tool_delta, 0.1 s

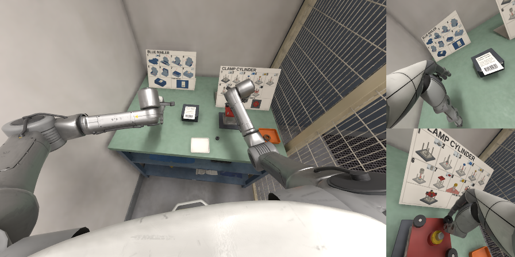R 308 614 634, -2 100 0, 59 1 81, 9, tips 16 33 134, 17 69 135, 7 47 70, -11 44 62. L -173 547 493, 0 100 0, 16 0 -99, 104, tips 9 10 133, 25 -112 135, 6 -113 135, -11 -113 131. Base. Camera 756, 0 82 58, 100 0 0

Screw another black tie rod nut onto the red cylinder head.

R501500498498499541491t500503500i500498499m500500502r500499502 L500500500500500500500 B500500500
